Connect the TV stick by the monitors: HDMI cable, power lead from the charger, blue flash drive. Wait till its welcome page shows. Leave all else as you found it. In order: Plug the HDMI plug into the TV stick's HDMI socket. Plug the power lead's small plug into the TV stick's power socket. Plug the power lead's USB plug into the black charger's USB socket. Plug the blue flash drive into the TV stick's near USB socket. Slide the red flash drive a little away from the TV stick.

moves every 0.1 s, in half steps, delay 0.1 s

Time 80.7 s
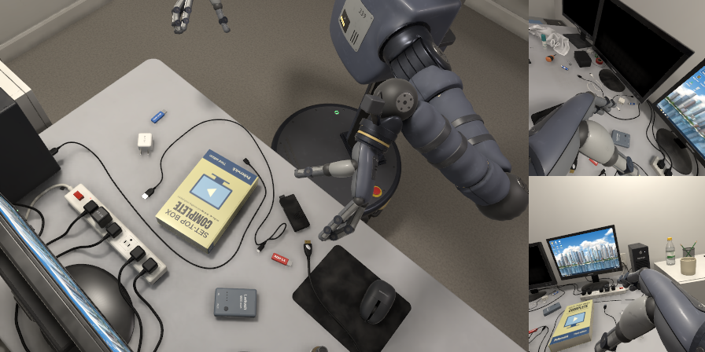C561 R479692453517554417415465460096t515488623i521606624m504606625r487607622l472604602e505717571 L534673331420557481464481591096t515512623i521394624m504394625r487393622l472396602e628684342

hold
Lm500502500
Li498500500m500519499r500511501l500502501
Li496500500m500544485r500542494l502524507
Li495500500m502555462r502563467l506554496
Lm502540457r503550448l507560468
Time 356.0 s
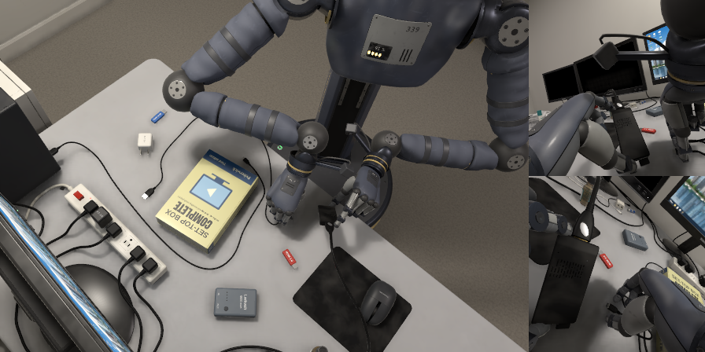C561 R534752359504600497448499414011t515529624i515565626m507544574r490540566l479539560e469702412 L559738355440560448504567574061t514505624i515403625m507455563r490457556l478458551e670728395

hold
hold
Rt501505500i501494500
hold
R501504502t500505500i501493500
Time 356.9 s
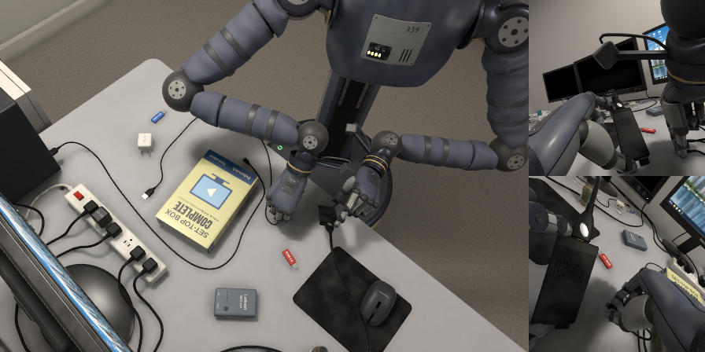C561 R533752359504600496448499414000t515536625i516558627m507544574r490540566l479539560e469702412 L559738355440560448504567574061t514505624i515403625m507455563r490457556l478458551e670728395

Rt500506497i501490496m500500499r500500499l500500499
Rt501512495i502486494m500500497r500500497l500500497
Rt502518494i502487494l501500497
Rm500500497r500500497
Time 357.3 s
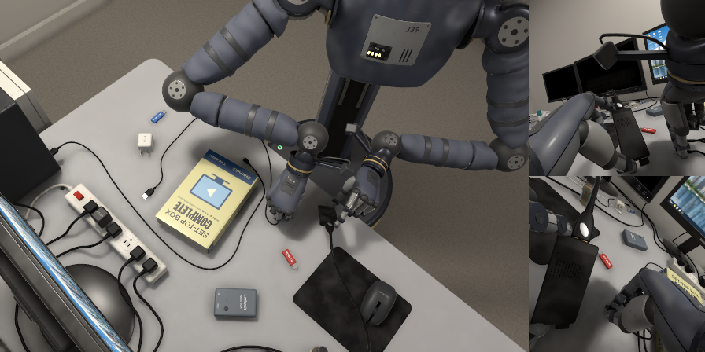C561 R533752359505600497448500414000t515535624i516554626m507544572r490540564l479539558e469702412 L559738355440561448504567574061t514505624i515403625m507455563r490457556l478458551e670728395

Rt502513496i502490496m500500497r500500497l501501497
Rt501507498i501493498m500500497
hold
Rt501508498m500500498r500501499l500501499
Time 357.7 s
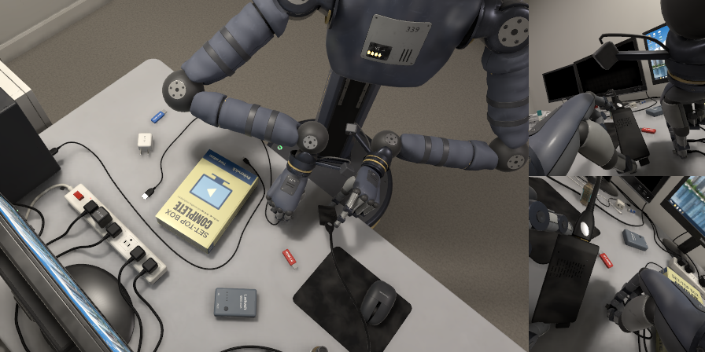C561 R534752359505600497448500414000t515536624i516555626m507544568r490540561l479540555e469702412 L559738355440560448504567574061t514505624i515403625m507455563r490457556l478458551e670728395

hold
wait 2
R500500500
R500496500
R500492500t501509497m500500501r500501500l500500501
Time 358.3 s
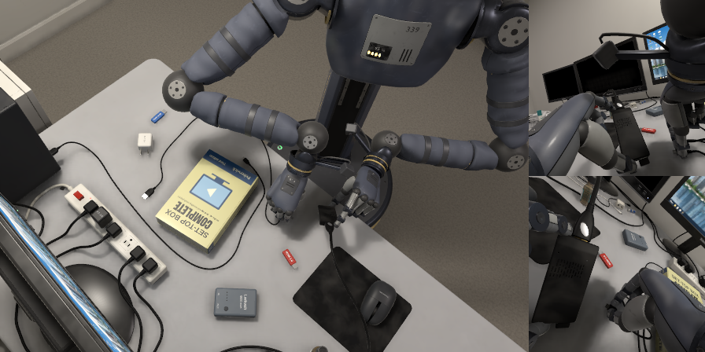C561 R533752359505600497448500414000t515536624i516555626m507544567r490541560l479541554e469702412 L559738355440560448504567574061t514505624i515403625m507455563r490457556l478458551e670728395

R500492500
Rt500503499i501494498
Rt500503499
Rt500504499i501493498l500500499
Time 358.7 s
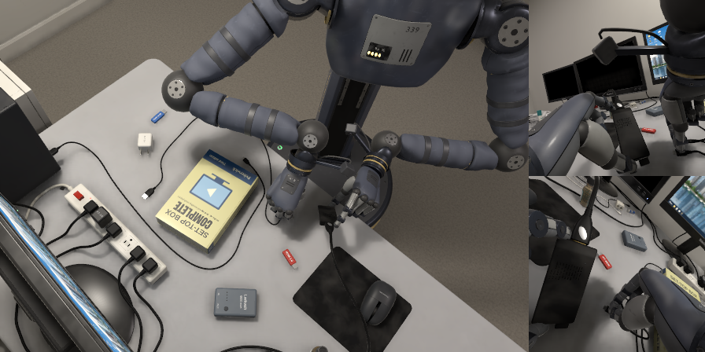C561 R533751359505600497449500414000t515541623i517551625m507544568r490541560l479541555e469702412 L559738355440561448504567574061t514505624i515403625m507455563r490457556l478458551e670728395

Rt500506498i501492497m500500499r499500499
Rt501508497i502490496m500500498r499501498l500500498
Rt501510497i502489496m500500497
Rt501511496i502488495m500501498r500501498l500501498
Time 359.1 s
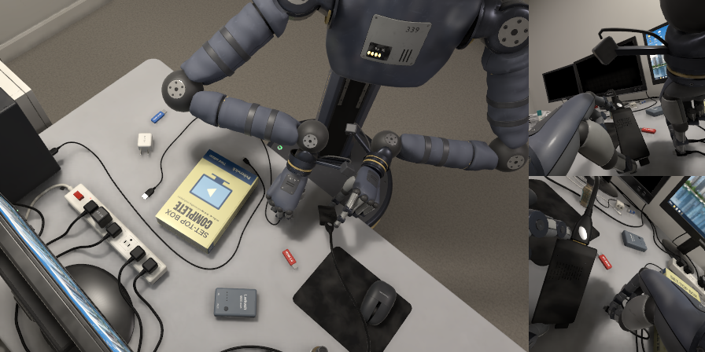C561 R533751359505600497449500414000t515540623i517550625m507544566r490542559l478541553e469702412 L559738355440561448504567574061t514505624i515403625m507455563r490457556l478458551e670728395

Rt501512496i502487495m500501498r500501498
Rt501502499i501496498m500500497r500501498l500501498
Rt501500499i501499499m500500498l500500499
R500496500t500497500i500503500m500500502r500499501l501499501
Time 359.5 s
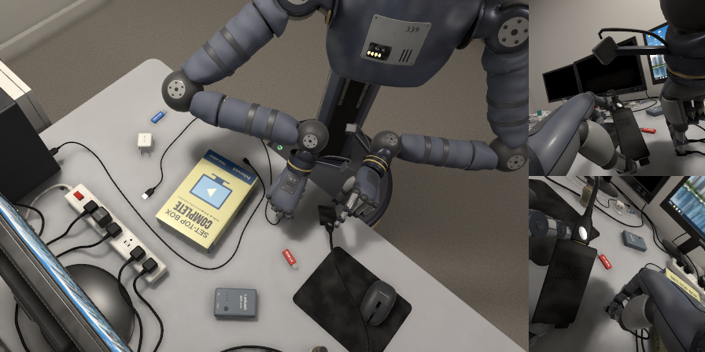C561 R533751359505600497449500414000t515539623i517551625m507544563r490543556l478542551e469702412 L559738355440561448504567574061t514505624i515403625m507455563r490457556l478458551e670728395

R500492500t500493501i499509501m500499507r500498506l501498505
R500490500t500490501i498513501m500500508r500498508
R500490500t500491501m500499507
Rt500495500m500500505r500499504l500500502
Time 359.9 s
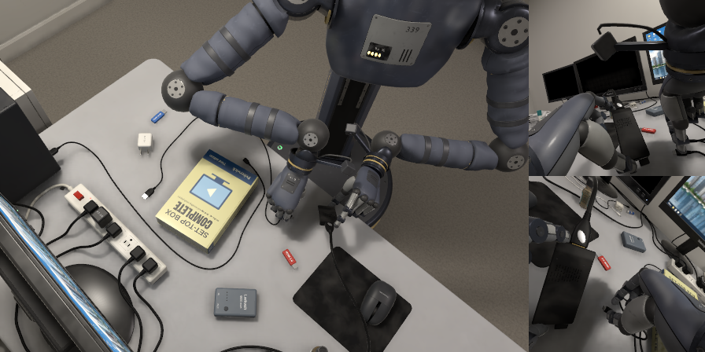C561 R533749359505600497449500414008t515530624i516563626m507544571r490541564l478540556e468701412 L559738355440561448504567574061t514505624i515403625m507455563r490457556l478458551e670728395

Ri499503500r500500502
Rl500500502
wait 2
Rt500496501i500506501l501500501
Rt499484503i499520502
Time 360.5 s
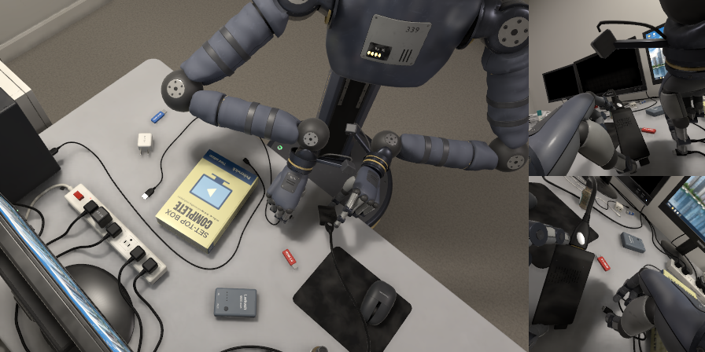C561 R533749359505600497449500414011t515528624i515566626m507544574r490541566l478540558e468701412 L559738355440561448504567574061t514505624i515403625m507455563r490457556l478458551e670728395

Rt500470501i500532499
Rt500466498i500532496l500499501
Rt501475496i501521496
hold
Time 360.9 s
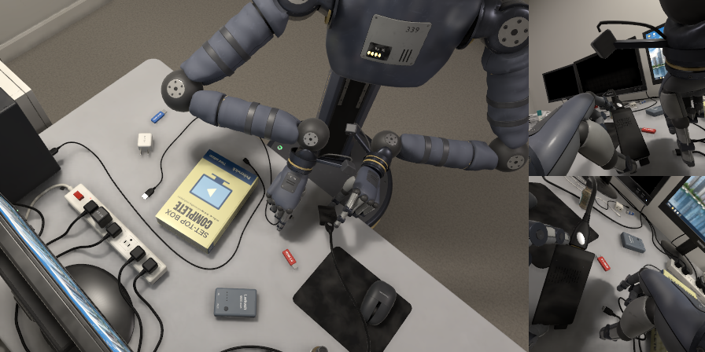C561 R533749359505600497449500414062t515496625i514601625m507544574r490541566l479539559e468701412 L559738355440561448504567574061t514505624i515403625m507455563r490457556l478458551e670728395

hold
hold
Ri500499500
Rt500508501i500496501 Lt503466500
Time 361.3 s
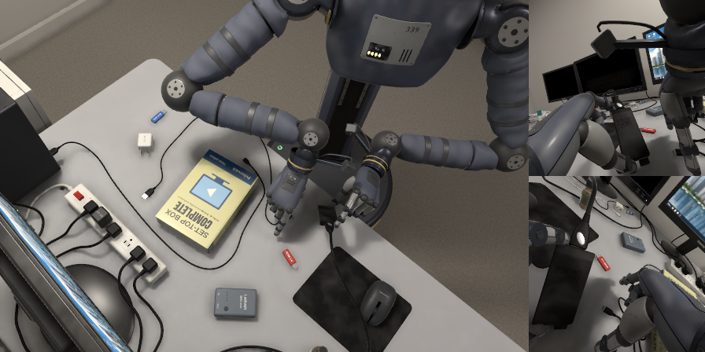C561 R533749359505600497449500414072t515488623i515606623m507544574r490541566l478539560e468701412 L559738355440561448504567574061t514505624i515403625m507455563r490457556l478458551e670728395

R498498501502500496500t500516501i500489502
R498498501502500492500t500517497i500483498
R498498501503498489500t500514490i500486495
R499498503505498485500t500513484i500487487 Lt500467500
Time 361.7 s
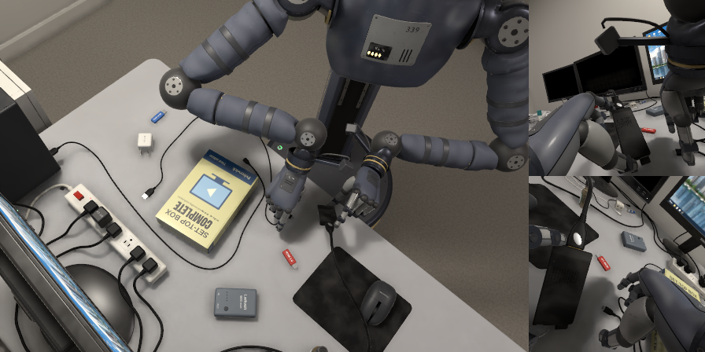C561 R533748359510599499449504414044t516507620i515588622m507544574r490541566l478539560e467700414 L559738355440561448504567574061t516505624i515403625m507455563r490457556l478458551e670728395

R497496502505498482500t501510486i501489485
R497496502505498482500t501513492i501490489
R497496502503498482500t501510497i501490495
R498498501500500481500t501510499i501494499
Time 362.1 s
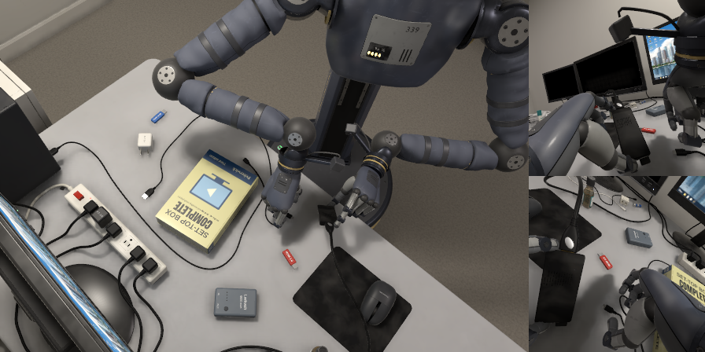C561 R533748360523597503452514413022t517522607i516574608m507544574r490541566l478539560e462697419 L559738355440561448504567574061t516505624i515403625m507455563r490457556l478458551e670728395

R499500503498500482500i501495500
R499500503494498483500i500495500
R500500500491498482500t499494500i500499499
R500502500491500482500t500497500i501495499m500500498r500500499l501501499 Lt499467500
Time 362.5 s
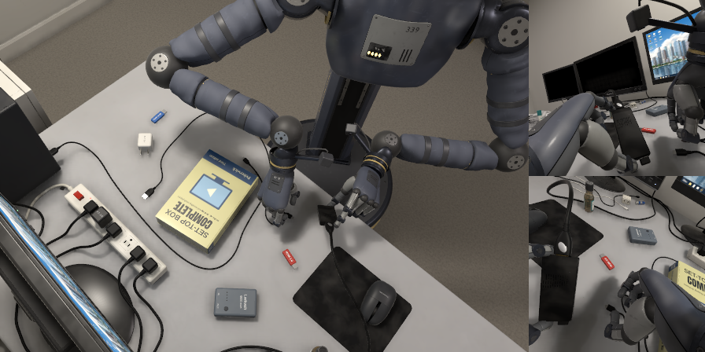C561 R534748360536593499455517413014t517527606i517568608m507544574r490541566l478539560e459694425 L559738355440560448504567574061t516505624i515403625m507455563r490457556l478458551e670728395

R500502500492500484500t500501500i500498500m499500500r500499500l501500500
R498502501490500485500
R498502501490500485500t500501500i500499500m500500501
R501500502491500482500t500503499i501496499m500500499r500501499l500500499
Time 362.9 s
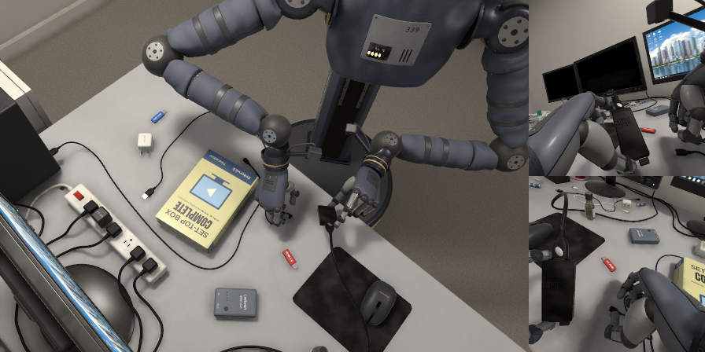C561 R534748360546589494456517412013t517527606i517566607m506544574r490540566l479539560e457693430 L559738355440561448504567574061t515505624i515403625m507455563r490457556l478458551e670728395

R500502500489500483500t500501500i500499500m500500501r500501500l500501500
R500502500490500485500i499501500m500500501
R500502500490502488500i499502501r500500501l500500501e499512532
R504502500486504490500e510538543
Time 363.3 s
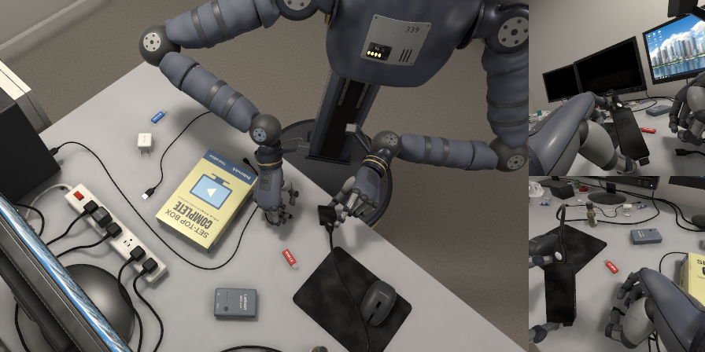C561 R534748360557581487458515410011t517528606i517565607m506544574r490541566l479539560e455693438 L559738355440561448504567574061t515505624i515403625m507455563r490457556l478458551e670728395

R524498497484500493500e534578550
R525496494487502499500e559610564
R494504501492510503500e581618591
R485504502492510503500e614624603
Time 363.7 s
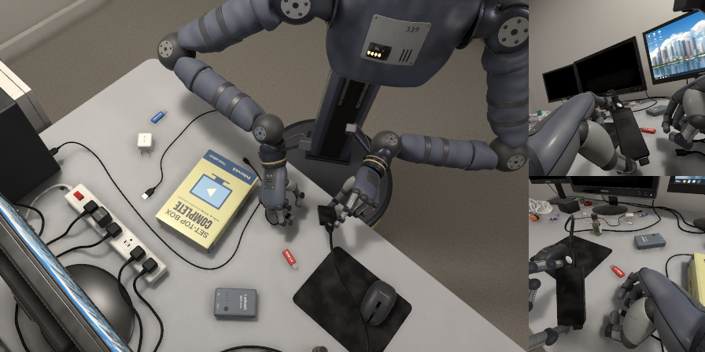C561 R537748359558578478456508411011t517528606i517565608m506544574r490540566l479539560e466713452 L559738355440561448504567574061t514505624i515403625m507455563r490457556l478458551e670728395

R488506503490510504500e655626601
R492506503490510504500e682608584
R495506503493510504500e689582561
R497504502495508503500e671554535
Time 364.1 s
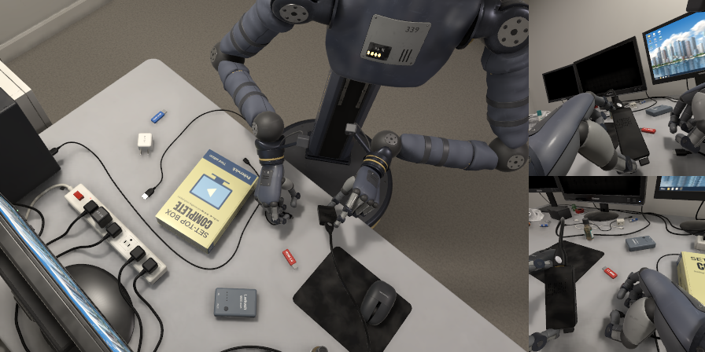C561 R535749359555578469450501414011t517528606i517565608m506544574r490540566l479539560e502736470 L559738355440560448504567574061t514505624i515403625m507455563r490457556l478458551e670728395

R498504501495504503500e643530517
R500504500497502502500e591514506
Re537504503
hold
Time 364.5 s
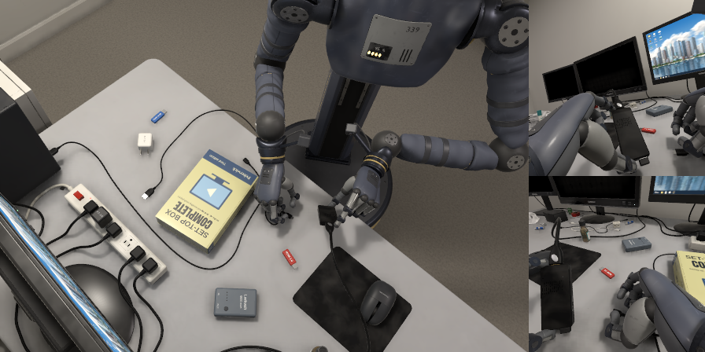C561 R534750359553578466448499415011t517528606i517565608m506544574r490540566l479539560e523740473 L559738355440560448504567574061t514505624i515403625m507455563r490457556l478458551e670728395

hold
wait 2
L500500500
R500500500e500490504 Le499492503
Re501482506 Le500486504
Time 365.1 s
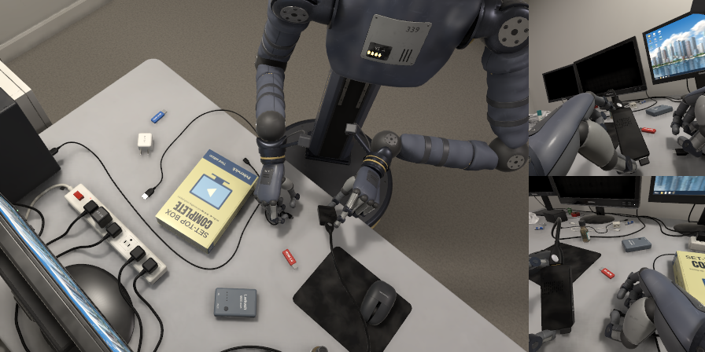C561 R534749359553578466448499415011t517528606i517565608m506544574r490540566l479539560e523739473 L559738355440561448504567574061t514505624i515403625m507455563r490457556l478458551e670727395

Re503478508 Le500484504
Re503478508 Le499482506
Re503474508 Le500480507
R500502500e501470509 Le500476507
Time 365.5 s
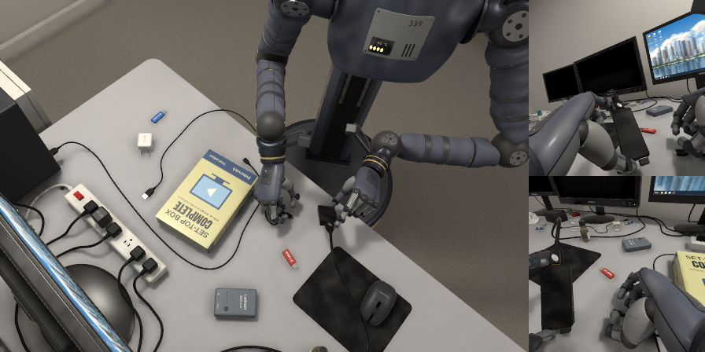C561 R534750359553578466448499415011t517528606i517565608m506544574r490540566l479539560e523735474 L559738355440560448504567574061t514505624i515403625m507455563r490457556l478458551e670725396

Re501466509 L501502502e498474508
Re501462509 Le498470508
Re503460508 Le495468508
Re503458508 Le495466508
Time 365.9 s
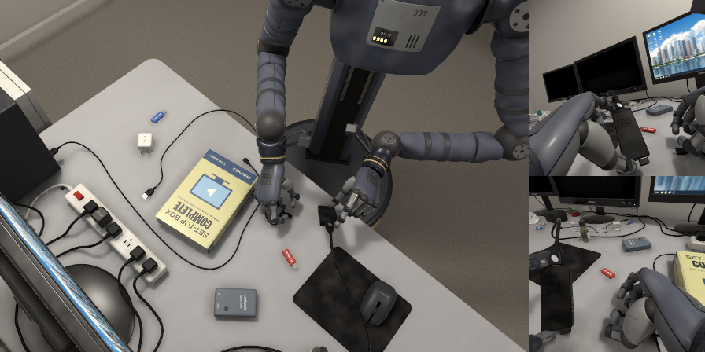C561 R534750359553578466448499415011t517528606i517565608m506544574r490540566l479539560e523728476 L559738355440560448504567574061t514505624i515403625m507455563r490457556l478458551e670719397

Re501458506 Le494466509
Re500458504 Lt502466501e493466507
Re499458503 Le493466507
Re499458503 L500500500e491466508
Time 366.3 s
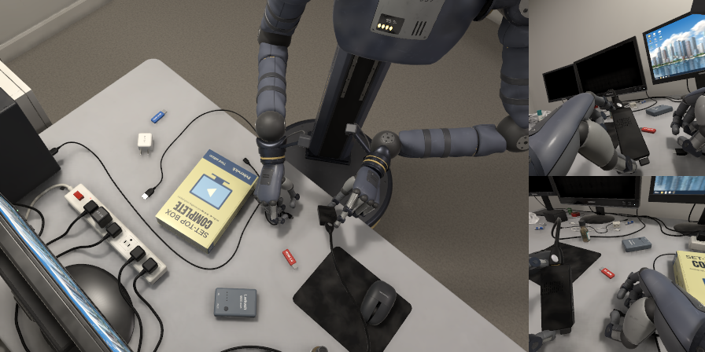C561 R534750359553578466448499415011t517528606i517565608m506544574r490540566l479539560e523717477 L559738355440560448504568574061t515505624i515403625m507455563r490457556l478458551e668709399

Re498458501 Le490466506
Re497460499 Le489466505
Re497460499 Le489466505
Re498460497 Le487466506
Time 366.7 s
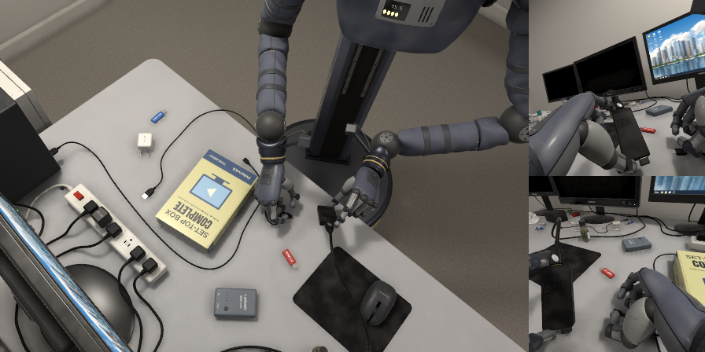C561 R534750359553578466448499415011t517528606i517565608m506544574r490540566l479539560e523708477 L559738355440560448504567574061t515505624i515403625m507455563r490457556l478458551e666702401

Re498460497 Le487466506
Re497460495 Le484466505
Re497460495 Le484466505
Re496460493 L500498500e484466505
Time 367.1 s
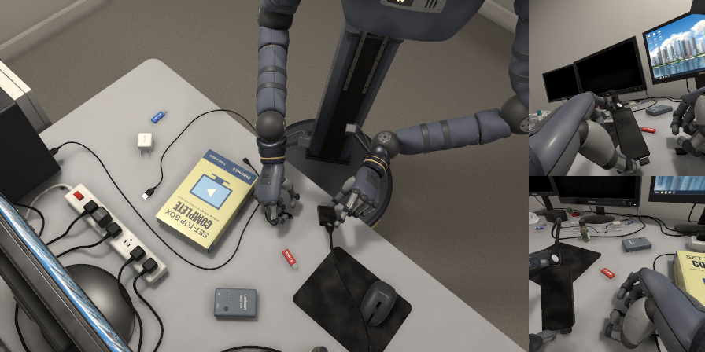C561 R534750359553578466448499415011t517528606i517565608m506544574r490540566l479539560e522699475 L559738355439560448504567574061t515505624i515403625m507455563r490457556l478458551e663694402

R500498500e495462492 Le483466503
Re495464492 Le483468503
Re496470493 Le485474502
Re497476495 Le488478503
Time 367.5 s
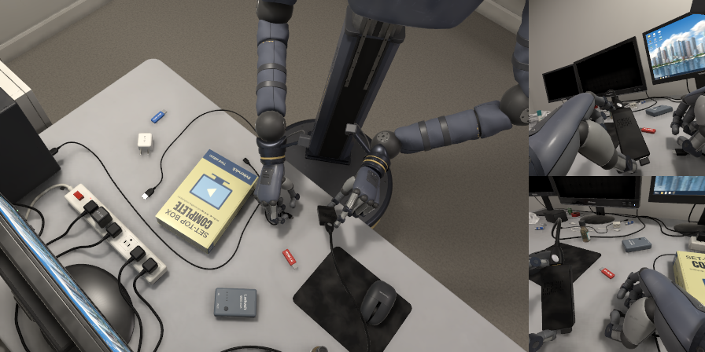C561 R534750359553578466448499415011t517528606i517565608m506544574r490540566l479539560e521693474 L559738355439560448504568574061t515505624i515403625m507455563r490457556l478458551e660689402

Re497480495 Le489482502
L500498500
Re499488498 Le496490500
hold
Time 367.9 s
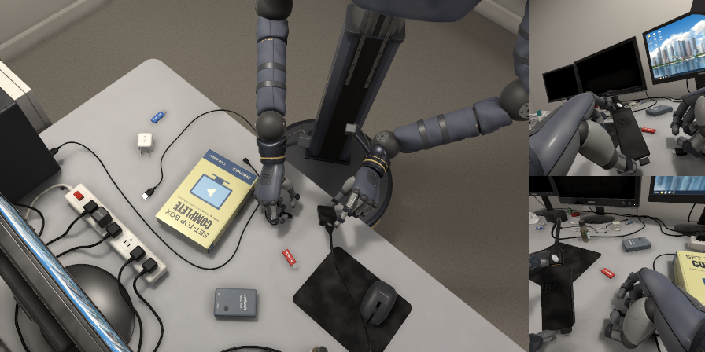C561 R534750359553578466448499415011t517528606i517565608m506544574r490540566l479539560e520689472 L559738355439560448504567574061t515505624i515403625m507455563r490457556l478458551e657685403

hold
hold
hold
hold
R501502502503502508500 L500498500
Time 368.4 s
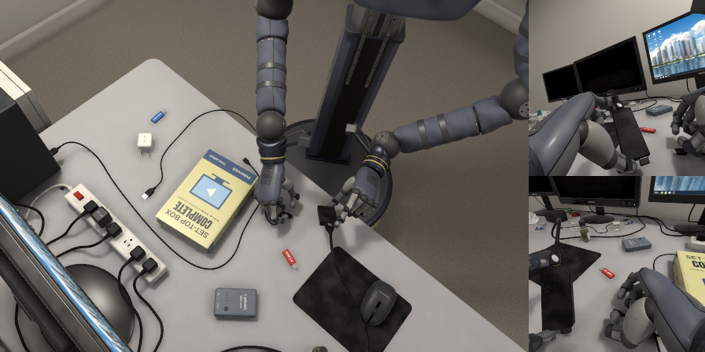C561 R534750359553578466448499415011t517528606i517565608m506544574r490540566l479539560e520688472 L559738355440561448504567574061t515505624i515403625m507455563r490457556l478458551e657684403

R501506502506504517500e572502498
R502508499508506521500e624500486 Lt500466500
R503508501509506518500e636496476
R502508503e585494482
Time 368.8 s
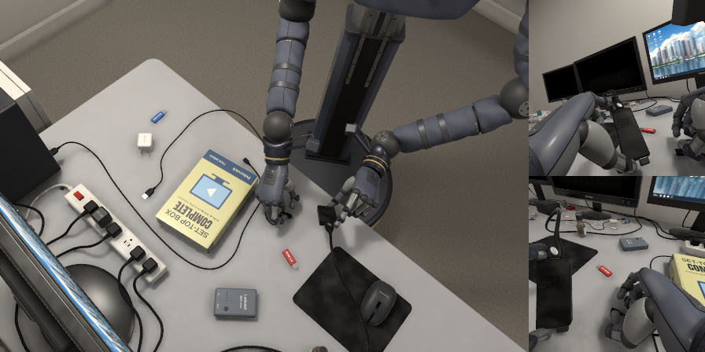C561 R534752359541586469445496417011t517528606i517565608m506544574r490540566l479539560e542688470 L559738355440560448504567574061t515505624i515403625m507455563r490457556l478458551e656684403

R501502502
hold
R498498501500500500500
hold
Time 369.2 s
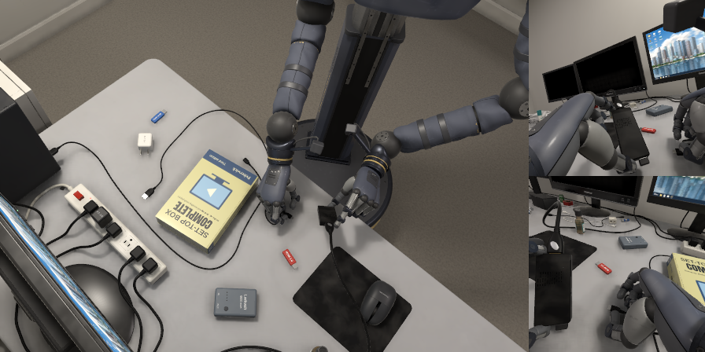C561 R534752360540586470445496417011t517528606i517565608m506544574r490540566l479539560e545687469 L559738355440561448504567574061t514505624i515403625m507455563r490457556l478458551e656684403

hold
R502500499
hold
hold
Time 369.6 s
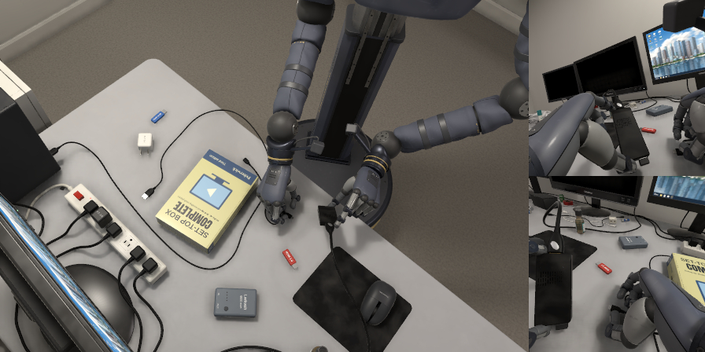C561 R534752360540586470445496417011t517528606i517565608m506544574r490540566l479539560e545687469 L559738355440560448504567574061t514505624i515403625m507455563r490457556l478458551e656684403

R498492501
R498490501
hold
hold
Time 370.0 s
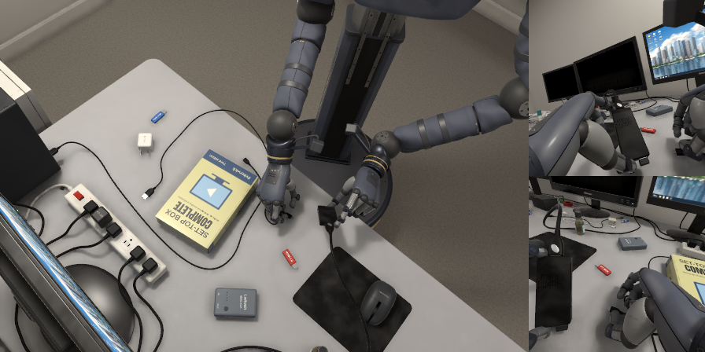C561 R534751360540586469445496417011t517528606i517565608m506544574r490540566l479539560e546687469 L559738355440560448504567574061t514505624i515403625m507455563r490457556l478458551e656684403

hold
hold
R481484512496500500500e476500522
R463470523491502501500e443496545
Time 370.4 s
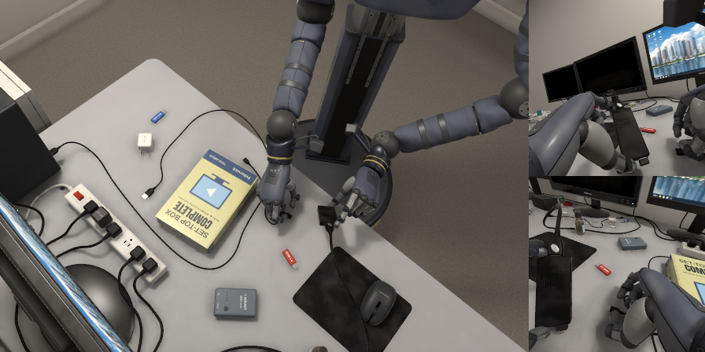C561 R534751360540586469445496417011t517528606i517565608m506544574r490540566l479539560e546687469 L559738355440560448504567574061t514505624i515403625m507455563r490457556l478458551e656684403

R447458533488504500500e415490560
R439452538487504501500e410482564 Lt502466501
R436450538485502502500e424476559
R438450537486502500500
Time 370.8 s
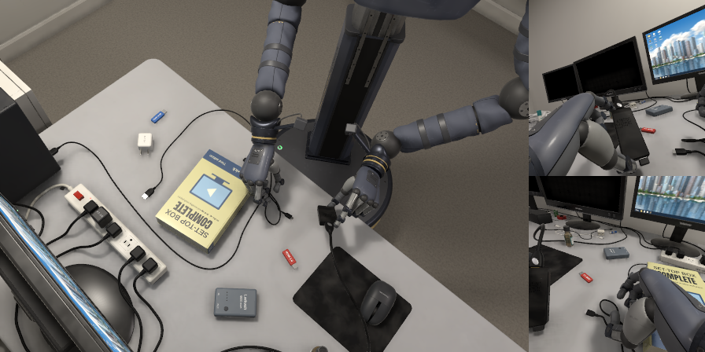C561 R520740368538583459443486419011t517528606i517565608m506544574r490540566l479539560e527684484 L559738355440561448504567574061t515505624i515403625m507455563r490457556l478458551e656684403

R439450538486502500500
R441452537487502501500
R443456533487504501500
R451464528488504500500
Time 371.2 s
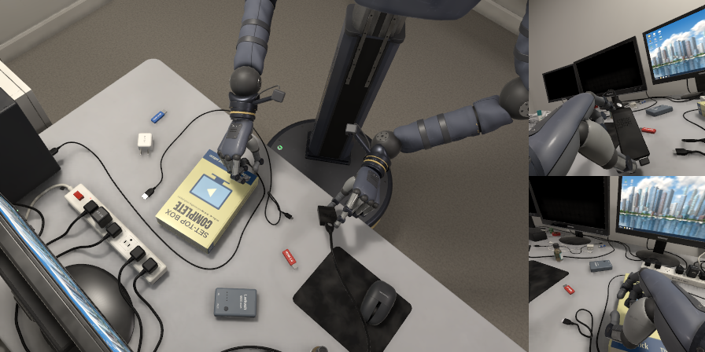C561 R507729375536579450441478422011t517528606i517565608m506544574r490540566l479539560e513676495 L559738355440560448504567574061t515505624i515403625m507455563r490457556l478458551e657684403

R473480517
R493492504
hold
hold
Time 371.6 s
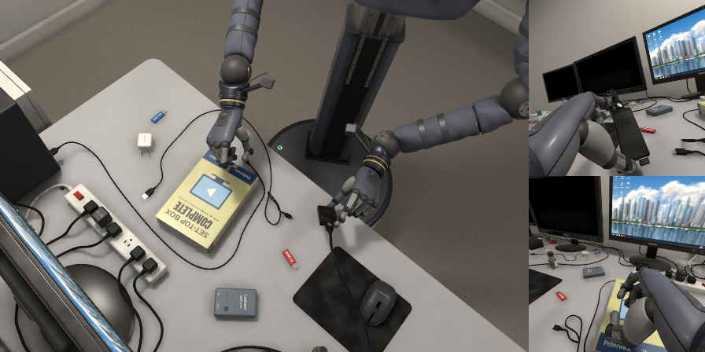C561 R503726377536577448440476423011t517528606i517565608m506544574r490540566l479539560e510673497 L559738355440560448504567574061t515505624i515403625m507455563r490457556l478458551e656684403

hold
hold
hold
R502500499498500497500
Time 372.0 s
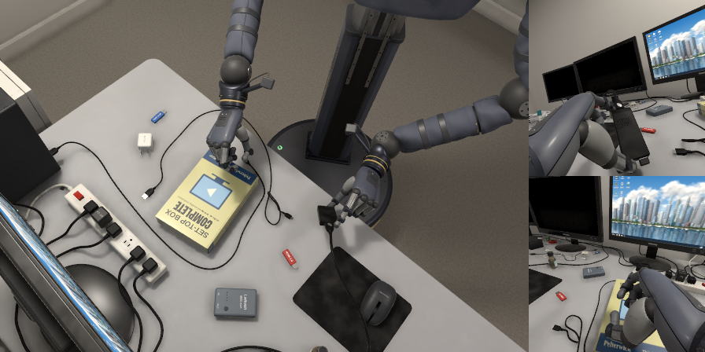C561 R503726378536577448440476423011t517528606i517565608m506544574r490540566l479539560e510673497 L559738355440561448504567574061t515505624i515403625m507455563r490457556l478458551e656684403

R505498497497502492500
R508496497500502488500
R510494496499502487500
R511492495498504482500
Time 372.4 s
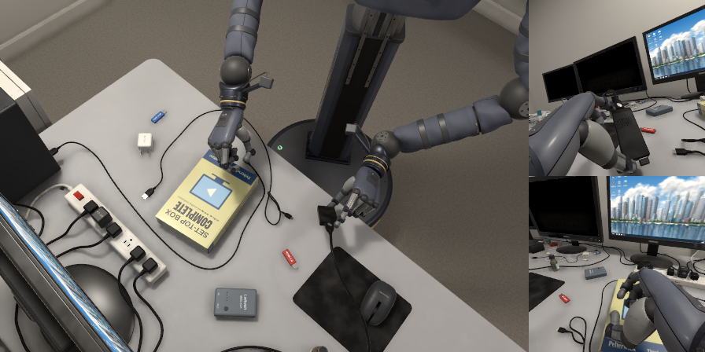C561 R505725377541574446438480424011t517528606i517565608m506544574r490540566l479539560e509673497 L559738355440561448504567574061t515505624i515403625m507455563r490457556l478458551e656684403

R515492493498506478500e503502498
R517490494497506473500e501502497
R517490494498506471500e496500498
R517488494498506466500e493500497
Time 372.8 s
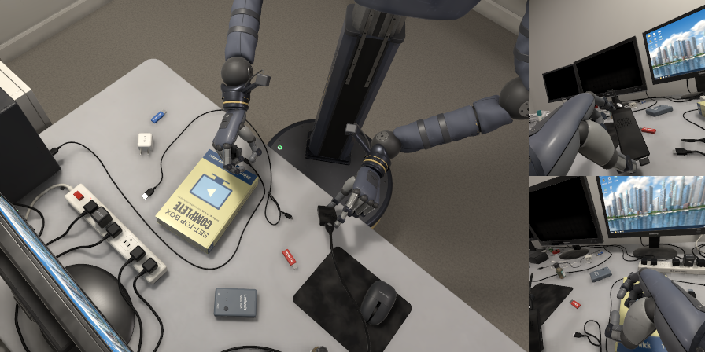C561 R508723375552564443431492428011t517528606i517565608m506544574r490540566l479539560e509673497 L559738355440560448504567574061t515505624i515403625m507455563r490457556l478458551e656684403

R518486491498508463500e492500495
R520482490499508461500e492500495
R521480489498508456500e491500496
R522480491499510453500e491500496
